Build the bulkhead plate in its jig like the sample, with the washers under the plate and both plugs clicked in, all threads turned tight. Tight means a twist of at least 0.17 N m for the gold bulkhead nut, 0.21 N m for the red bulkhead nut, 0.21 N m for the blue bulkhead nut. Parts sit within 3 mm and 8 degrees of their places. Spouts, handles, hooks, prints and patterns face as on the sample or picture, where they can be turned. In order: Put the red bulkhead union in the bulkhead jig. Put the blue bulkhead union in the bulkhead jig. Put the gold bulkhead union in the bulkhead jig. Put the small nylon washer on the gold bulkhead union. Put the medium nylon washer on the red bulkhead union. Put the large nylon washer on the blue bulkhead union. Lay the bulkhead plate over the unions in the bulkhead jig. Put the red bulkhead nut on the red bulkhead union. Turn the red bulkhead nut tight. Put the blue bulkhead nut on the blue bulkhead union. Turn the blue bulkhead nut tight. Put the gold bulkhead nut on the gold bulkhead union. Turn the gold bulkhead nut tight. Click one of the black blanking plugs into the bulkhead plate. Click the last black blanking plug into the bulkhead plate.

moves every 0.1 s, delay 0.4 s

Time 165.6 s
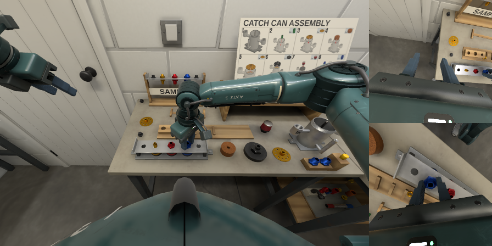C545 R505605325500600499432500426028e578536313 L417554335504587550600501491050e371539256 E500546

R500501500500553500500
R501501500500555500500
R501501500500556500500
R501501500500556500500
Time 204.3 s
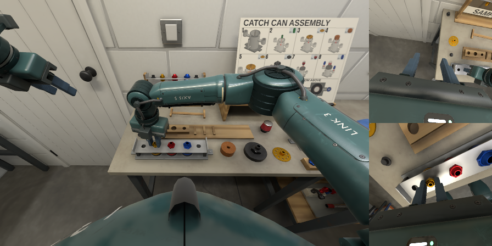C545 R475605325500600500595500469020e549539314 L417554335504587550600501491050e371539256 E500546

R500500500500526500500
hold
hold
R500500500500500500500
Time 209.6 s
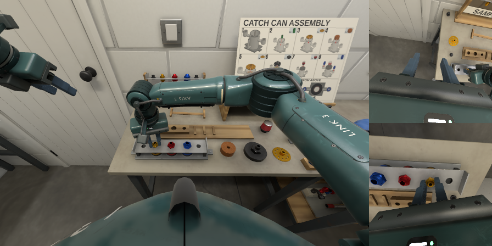C545 R475605325500600500402500481020e548540314 L417554335504587550600501491050e371539256 E500546

R499501500500556500500
R499501500500556501500
R499501500500556501500
R499500500500556501500
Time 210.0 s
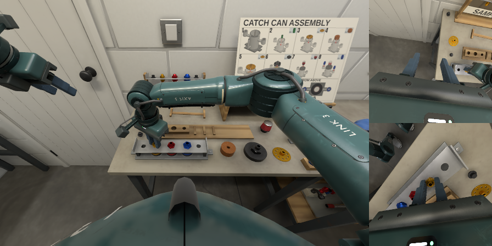C545 R475605325500600500420500560020e549540314 L417554335504587550600501491050e371539256 E500546

R499500500500556500500e499495500
R499500500500556500500
R499500500501556500500
R499500500501556500500
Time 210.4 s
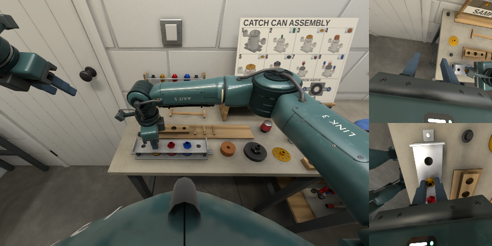C545 R475605325500600500491500600020e549540314 L417554335504587550600501491050e371539256 E500546

R499501501500555501500
R500501501500556501500
R500500501500557500500
R500500501500556500500
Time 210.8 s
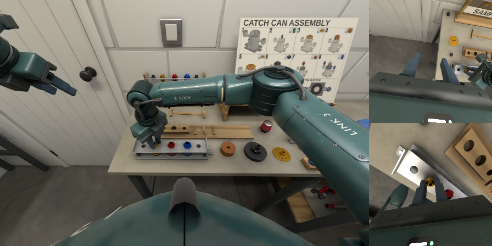C545 R475605325500600500568500573020e548539314 L417554335504587550600501491050e371539256 E500546

R500500501500556500500
R500500501500556500500
R500500501500555500500
R500500500500551500500
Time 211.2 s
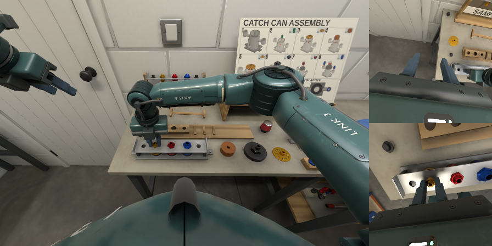C545 R475605325500600500600500498020e549539314 L417554335504587550600501491050e371539256 E500546

R500500500500544500500
R500500500500526500500
R500500500500509500500
hold
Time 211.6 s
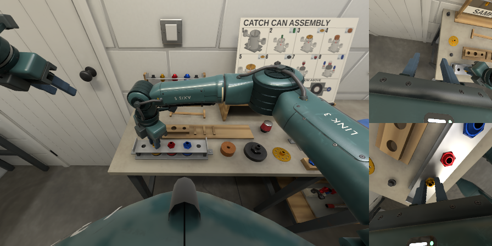C545 R475605325500600500567500425020e549538314 L417554335504587550600501491050e371539256 E500546

hold
R500500500500500500511
hold
hold
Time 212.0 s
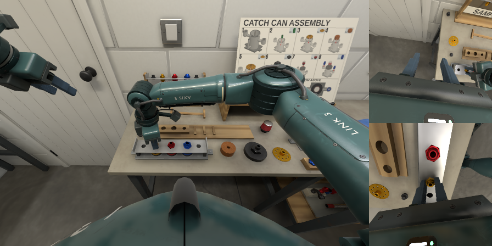C545 R475605325499600500531500405020e549538314 L417554335504587550600501491050e371539256 E500546

hold
R500500500500497500500
R500500500500482500500
R500500500500465500500
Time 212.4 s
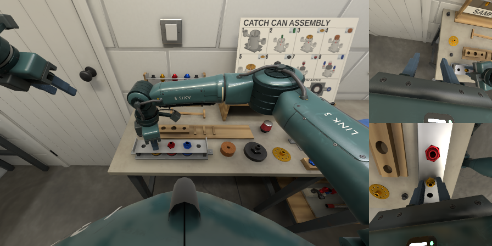C545 R475605325499600500530500405031e549538314 L417554335504587550600501491050e371539256 E500546

R500501500500453500500
R501501500500447500500
R500500500500445500500
R500499500500444500500
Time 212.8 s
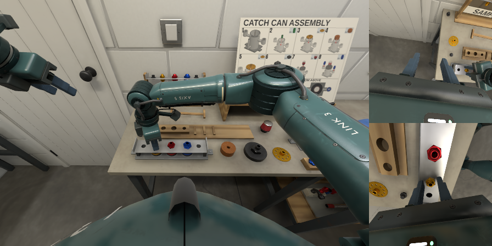C545 R475605325499600500541500409031e549538314 L417554335504587550600501491050e371539256 E500546

R500500500501443500500
R500500500501443500500
R500500500500444500500
R500500500500444500500
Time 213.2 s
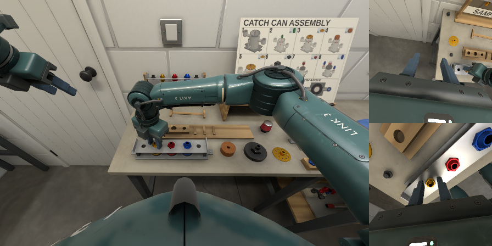C545 R475605325499600500592500461031e549539314 L417554335504587550600501491050e371539256 E500546

R500500500500444500500
R500500500500444500500
R499500500500444500500
R499500500500444500500
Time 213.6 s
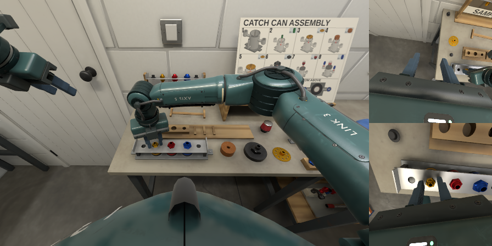C545 R475605325500600500591500542031e549539314 L417554335504587550600501491050e371539256 E500546

R500500500500444500500
R500500500500444500500
R500500500500444500500
R500500500500444500500
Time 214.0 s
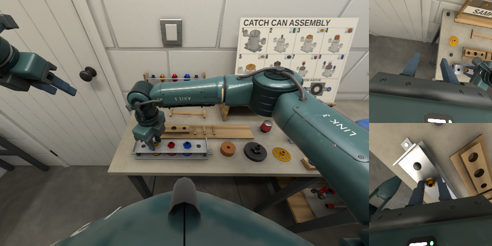C545 R475605325500600500529500596031e549539314 L417554335504587550600501491050e371539256 E500546

R500500500500444500500
R500500500500445500500
R500500500500444500500
R500500500500444500500
